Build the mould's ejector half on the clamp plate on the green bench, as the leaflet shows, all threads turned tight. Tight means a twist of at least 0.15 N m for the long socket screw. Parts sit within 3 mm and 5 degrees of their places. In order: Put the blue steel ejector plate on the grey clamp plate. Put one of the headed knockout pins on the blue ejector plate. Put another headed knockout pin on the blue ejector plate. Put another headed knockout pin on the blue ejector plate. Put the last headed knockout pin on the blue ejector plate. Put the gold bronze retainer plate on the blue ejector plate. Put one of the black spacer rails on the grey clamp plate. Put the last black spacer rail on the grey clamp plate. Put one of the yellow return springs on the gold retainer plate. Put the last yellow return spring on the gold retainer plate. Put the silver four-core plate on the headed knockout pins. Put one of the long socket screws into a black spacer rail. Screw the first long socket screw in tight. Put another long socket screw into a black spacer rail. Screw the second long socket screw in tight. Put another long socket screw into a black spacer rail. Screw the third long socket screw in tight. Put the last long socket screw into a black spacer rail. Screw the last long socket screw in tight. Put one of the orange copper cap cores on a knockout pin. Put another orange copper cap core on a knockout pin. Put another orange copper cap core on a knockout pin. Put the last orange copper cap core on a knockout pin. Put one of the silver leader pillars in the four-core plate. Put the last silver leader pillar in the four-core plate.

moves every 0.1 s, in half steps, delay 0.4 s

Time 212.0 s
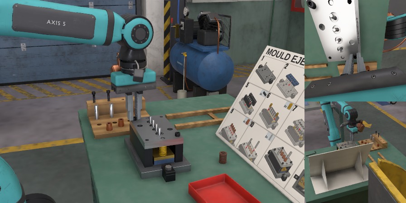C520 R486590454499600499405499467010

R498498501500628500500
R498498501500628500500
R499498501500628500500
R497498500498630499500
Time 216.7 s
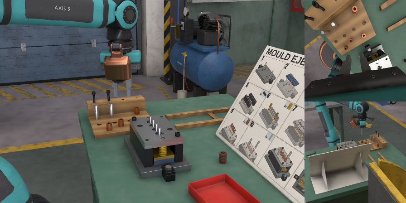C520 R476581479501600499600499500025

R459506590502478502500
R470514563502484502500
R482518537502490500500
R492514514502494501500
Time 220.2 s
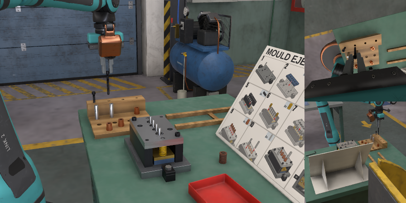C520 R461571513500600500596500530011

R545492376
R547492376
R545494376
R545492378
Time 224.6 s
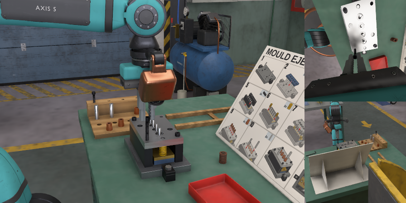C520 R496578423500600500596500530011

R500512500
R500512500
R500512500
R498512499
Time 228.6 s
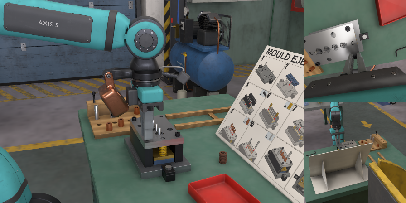C520 R496589423500600500532500405021

R498498501499364498500
R498498500500364500500
R500498500500364500500
R500498500500364500500
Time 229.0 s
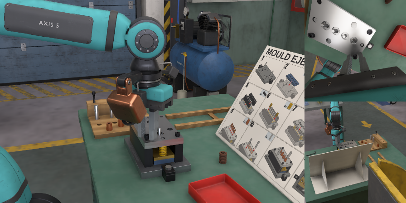C520 R496589423500600500585500447021

R500498500500364500500
R498498499500364500500
R499498499499364499500
R499498498499364498500
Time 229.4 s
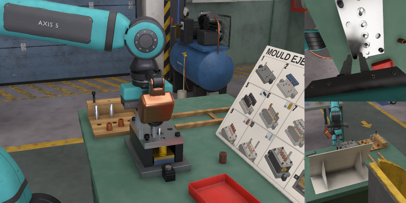C520 R496589423500600500593500537021

R500498500499364498500
R500498500500364500500
R498498500500364500500
R498498499500364500500
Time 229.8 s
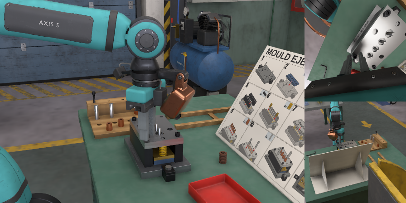C520 R496589423500600500535500594021

R498498499500364500500
R498498499500364500500
R499498498500364500500
R500498500498364501500
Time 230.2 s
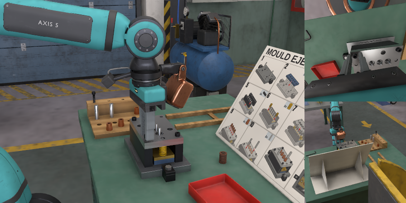C520 R496589423501600500463501593021

R500500500498364500500
R500500500498364500500
R498498500500364500500
R498498499499364502500
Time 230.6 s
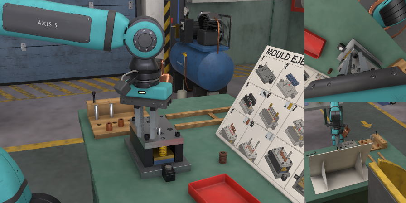C520 R496588423501600500403501525021

R500498500499364502500
R500498500499380501500
R500498500500458500500
R499498498500546500479
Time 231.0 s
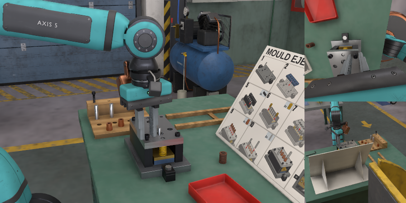C520 R496589423501600500417501445021

R499500498500610500500
R500500500500632500500
R500500500502636499500
R499500501501636499500
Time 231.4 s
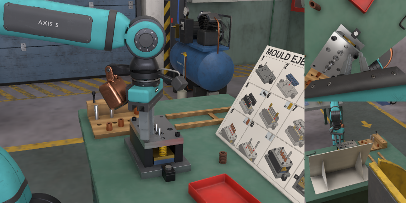C520 R496588423500600500470500405021

R499500502501636498500
R499500502503636499500
R500500502502636498500
R500500502502636500500
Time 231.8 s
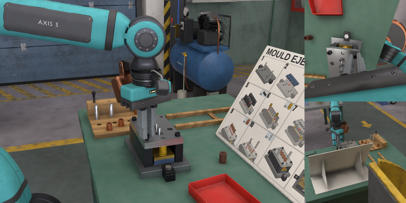C520 R496588423500600500414500448011

R501500502502636499500
R501500502502636499500
R501500502502636499500
R502500501501636498500
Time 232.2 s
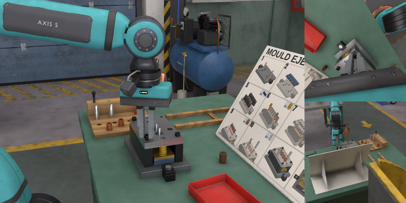C520 R495588423500600500402500519010

R502500501501636498500
R502500500500636500500
R502500500500636500500
R502500500500638500500
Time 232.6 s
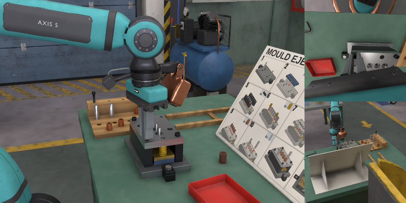C520 R495588423500600500448500585010

R502500499499638498500
R502500499500636500500
R501500499500636500500
R501500498500636500500
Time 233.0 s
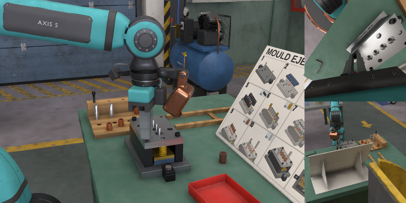C520 R495588423500600500538500592010

R501500498500636500500
R500500500500636500500
R500500500500636500500
R500500500500636500500
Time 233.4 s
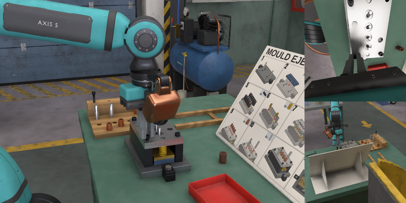C520 R495589423500600500594500533010

R500500500500636500500
R500500500502628499500
R500500500501590498500
hold
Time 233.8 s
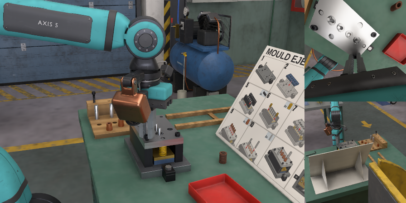C520 R496589423501600500592500462010

hold
hold
hold
R500500500500454500510
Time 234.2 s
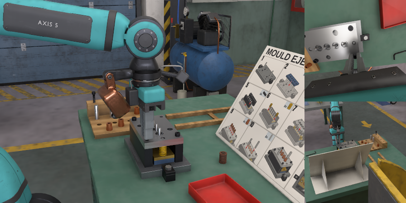C520 R496589423501600500531500405010

R500500500500408500500
R500500500500374500500
R498498499500366500500
R498498499500364500500
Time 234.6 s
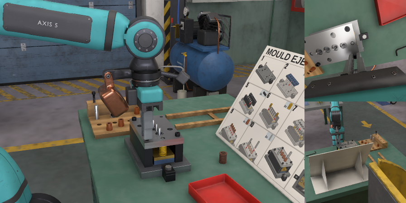C520 R496589423501600500527500404010

R499498498499362498500
R500498500499362498500
R498498500498364499500
R498498500498364500500
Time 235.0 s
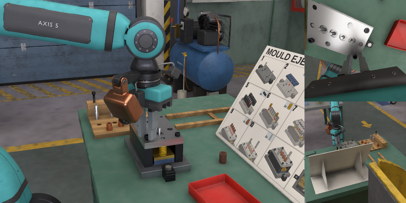C520 R496589423501600500585500447020

R498500500498364500500
R500500500500364500500
R500498500500364500500
R499498499500364500500
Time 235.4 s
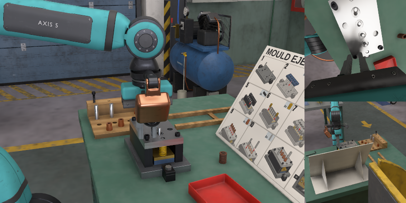C520 R496589423501600500596499527020

R499498498500364500500
R497498499500364500500
R500498500500364500500
R500498500500364500500
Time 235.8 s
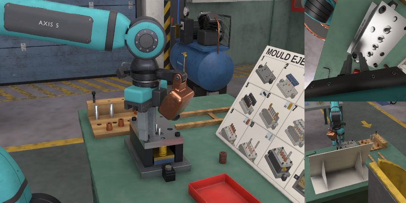C520 R496589423500600500544500590020

R500500500500364500500
R498500499500364500500
R498498499500364500500
R499498498500364500500
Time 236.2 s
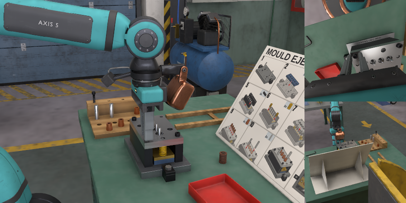C520 R496589423500600500463500593020

R500498500500364500500
R500500500500364500500
R500498500500364500500
R498498500500364500500
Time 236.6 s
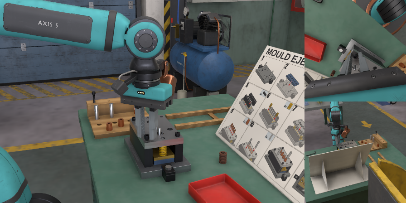C520 R496589423501600500410501544020

R498498499500364500500
R498500499497364501500
R500500500497378500500
R500498500498456501500
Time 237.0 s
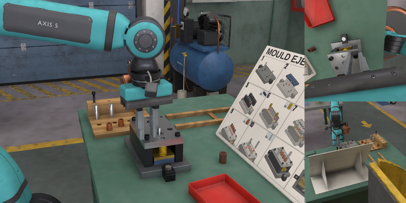C520 R496589423501600500407501463020

R500498500500546500479
R500498500502610499500
R498500501502632499500
R498500501502636499500
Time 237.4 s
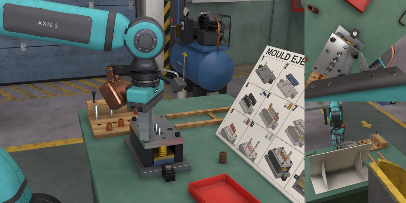C520 R496589423501600500463500407020

R499500501501638501500
R499500502503638499500
R499500502503638499500
R500500502502638498500
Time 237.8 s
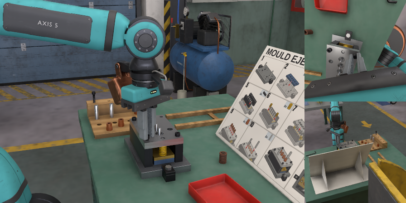C520 R496589423501600500428501431012

R500500500500636500500
R501500502502636499500
R501500502502636499500
R501500502502636499500
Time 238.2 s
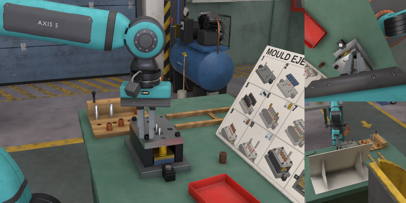C520 R495589423500600500402500518011

R502500501500636500500
R502500501500636500500
R502500500500638500500
R502500500500638498500
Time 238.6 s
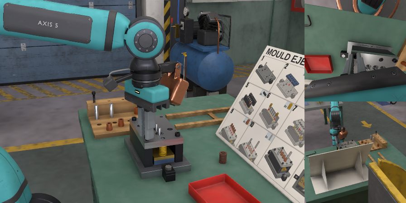C520 R495589423500600500439500579010

R502500500500636498500
R500500500500636500500
R500500500500636500500
R500500500500636500500
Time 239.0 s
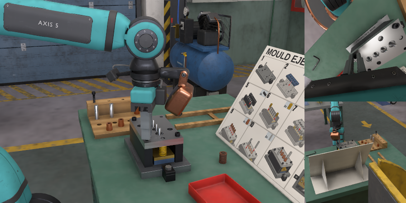C520 R495589423500600500528500596010

R500500500500636500500
R500500500500636500500
R500500500500636500500
R500500500502636500500
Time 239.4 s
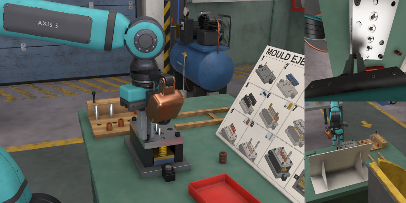C520 R495589423500600500590499544010

R500500500502636499500
R500500500502636499500
R500500500500628500500
R500500500500590500500
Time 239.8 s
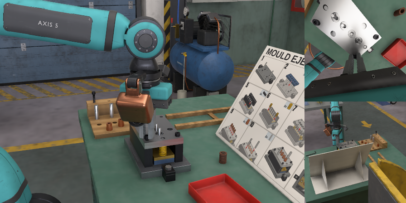C520 R496589423500600500593500463010

hold
hold
R500500500502502501500
hold
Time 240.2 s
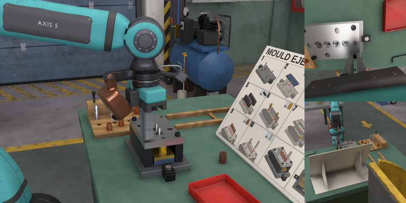C520 R496589423501600500545500411010

hold
R500500500500454500510
R500500500500408500500
R500500500500374500500
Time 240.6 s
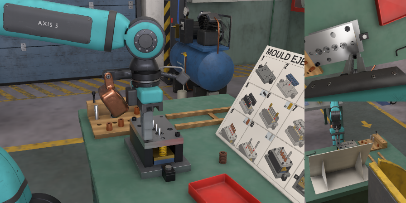C520 R496589423500600500527500404010

R500498500500366500500
R500498500498364499500
R500498500499364498500
R497498499499364498500
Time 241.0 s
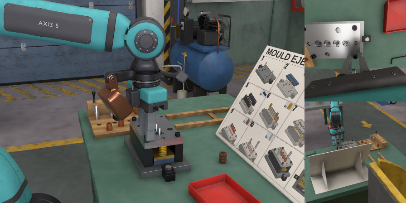C520 R496589423500600500548500412020

R498498499500364500500
R498498500500364500500
R500500500500364500500
R500500500501364498500
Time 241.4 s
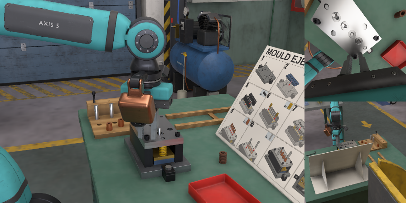C520 R496589423500600500599500486020

R498498499501364498500
R499498499499364499500
R499498498499364498500
R500500500500364500500
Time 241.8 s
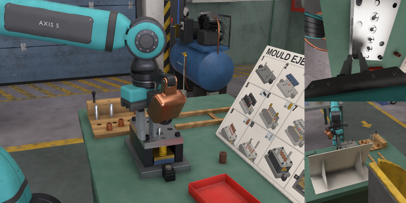C520 R496589423500600500577500564020

R498498500500364500500
R498498500500364500500
R498498499500364500500
R500500500500364500500
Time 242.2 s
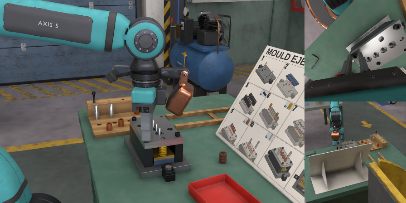C520 R496589423501600500504500600020

R500500500500364500500
R500498500500364500500
R499498498500364500500
R500498498500364500500
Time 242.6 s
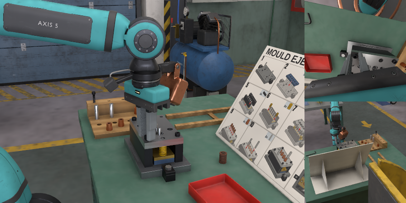C520 R496589423501600500429500570020

R498498498500364500500
R498498500498364500500
R500498500498364499500
R500500500498364499500
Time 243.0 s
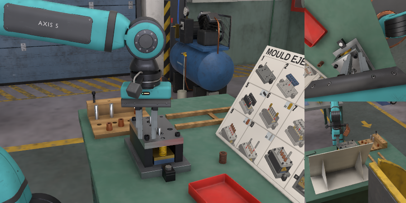C520 R496589423501600500400501494020

R500500500500380500500
R498500501500456500500
R498498501501546502479
R499498498501610502500
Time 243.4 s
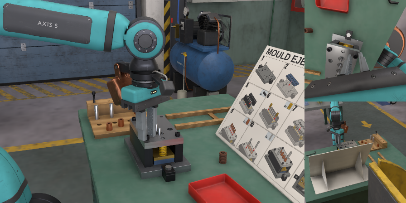C520 R496589423501600500438501422020

R499498498500632500500
R500498500500636500500
R500498500500638500500
R500498500501638498500
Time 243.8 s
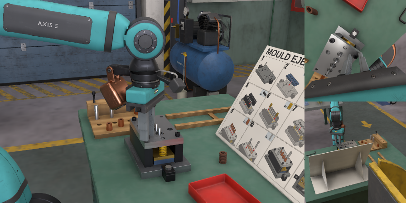C520 R496589423501600500460501409020

R500498500501636498500
R500498500500636498500
R500498500502636500500
R500498500502636499500
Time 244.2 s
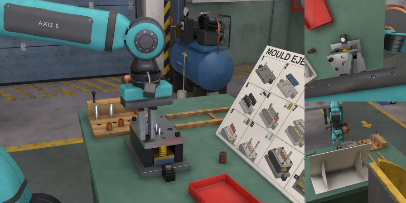C520 R496589423500600500403500477012

R500498500502636499500
R500498500500636500500
R500498500500636500500
R500498500500636500500
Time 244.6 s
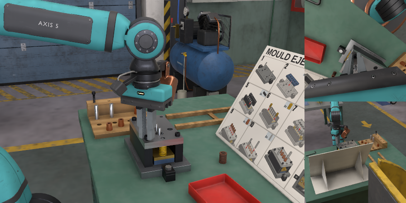C520 R496589423500600500418500557012

R500498500500636500500
R500498500500636500500
R500498500500636500500
R500498500500636500500
